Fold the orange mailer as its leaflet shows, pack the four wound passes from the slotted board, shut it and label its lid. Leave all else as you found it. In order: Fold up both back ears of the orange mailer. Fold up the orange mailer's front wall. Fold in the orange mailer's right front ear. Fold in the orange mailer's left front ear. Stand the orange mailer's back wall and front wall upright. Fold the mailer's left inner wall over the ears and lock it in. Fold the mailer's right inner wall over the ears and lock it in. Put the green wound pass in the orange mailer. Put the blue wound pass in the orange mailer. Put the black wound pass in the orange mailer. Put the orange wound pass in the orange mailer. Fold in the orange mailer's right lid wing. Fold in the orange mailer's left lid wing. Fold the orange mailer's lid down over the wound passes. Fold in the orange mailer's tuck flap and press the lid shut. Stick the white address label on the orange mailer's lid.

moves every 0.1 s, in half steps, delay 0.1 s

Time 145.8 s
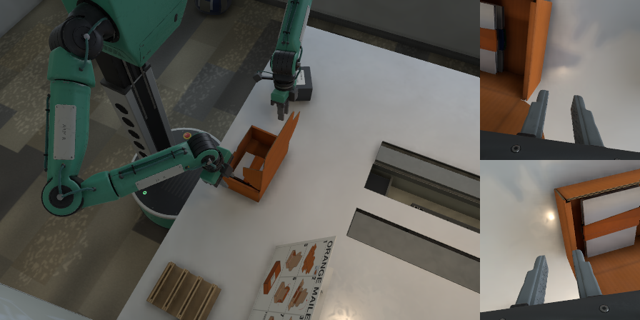C559 R485775396525597503547485587030e386720357 L535772459501597477543520588028e549690559

R508534521484500512500 L560474489500468542500e499504502
R509538511492500506500 L567484466503478539500e501512465
R510542503 L556498440501492532500e499526430
R511542497 L534514425496500526500
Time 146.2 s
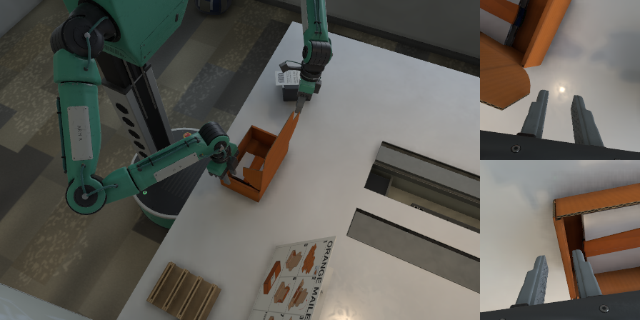C559 R487782400516598492548500588030e395727361 L548767459478594473516531594028e549691563

R512542495500500500500 L500528420492502520500
R512538495 L471532430490500513500
R507524498 L471522459492500506500
hold
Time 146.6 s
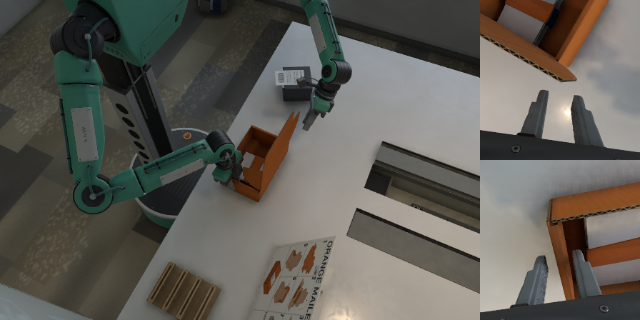C559 R490792399515599492548500588030e397730364 L550772443463588469510537592028e546699548

L497498501
L499498502500500500500
hold
L497498501
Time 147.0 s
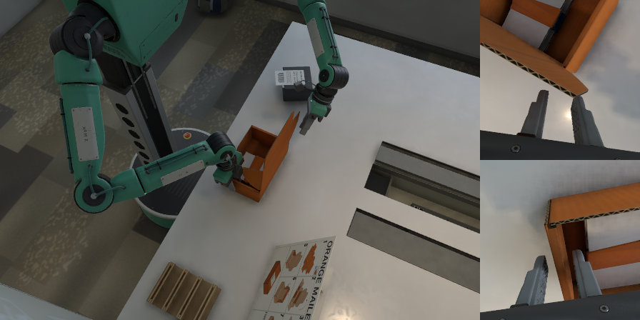C559 R490793399515598492548500588030e397730364 L549773441463587468510539592028e546701546

R497498501500500500470 L495498503500500500472
L488498511
L481498521499500497500
L470498528493500487500e506488540
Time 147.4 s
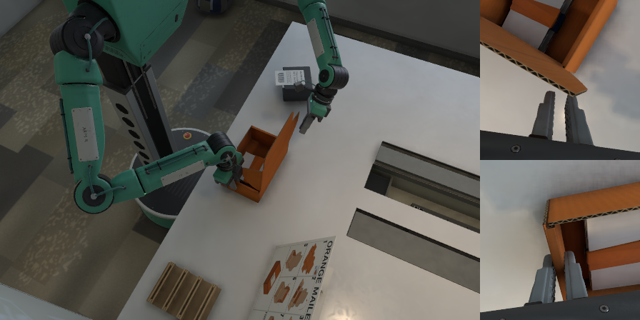C559 R490793399515598492548500588009e397730364 L548773442462587468510538592002e546701547

L461496532487502475500
L451496529482506463500
L443496520482508457500
R500498500 L436490503490508453500
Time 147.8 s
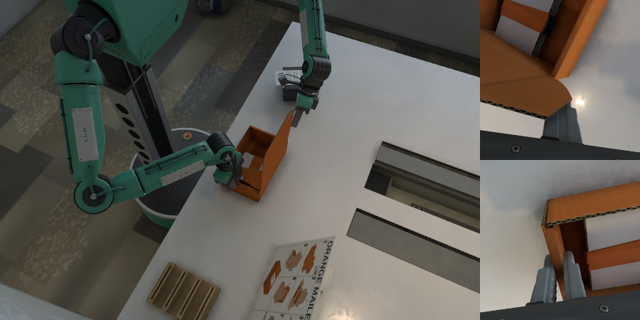C559 R490793399515598492547500588009e397730364 L541773447477589461519543588000e547697558

L433484486498510451500
L439480460507512450500
L451478443513512452500
L468480429516506455500e490478365
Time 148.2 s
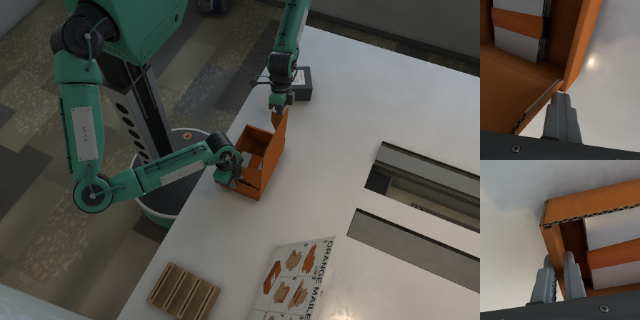C559 R490793399516598492546500589009e397730364 L529770445506591459539536585000e548693553

L485488426517500459500
L508492433512498468500
L522496448509498478500
L522496471
